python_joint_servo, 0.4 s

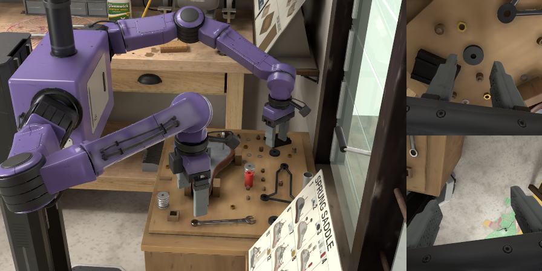R joints 148 78 47 118 64 122 -30, 410 -350 1044, 0 0 -100, 42 -91 0, 94. L joints 101 21 58 62 88 85 -35, 628 170 872, 0 0 -100, -71 -71 0, 46. Torso joints 722. Base. Camera 495 -1299 1793, -5 85 -53, 100 7 1
right.servo_j([2.590, 1.363, 0.826, 2.063, 1.122, 2.123, -0.521])
right.gripper.move(0.094)
left.servo_j([1.766, 0.370, 1.017, 1.086, 1.544, 1.478, -0.614])
left.gripper.move(0.046)
torso.move(0.722)
base.move(0.000, 0.000, 0.000)

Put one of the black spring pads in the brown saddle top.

right.servo_j([2.591, 1.364, 0.826, 2.064, 1.121, 2.124, -0.522])
left.servo_j([1.694, 0.364, 1.020, 1.054, 1.544, 1.417, -0.612])
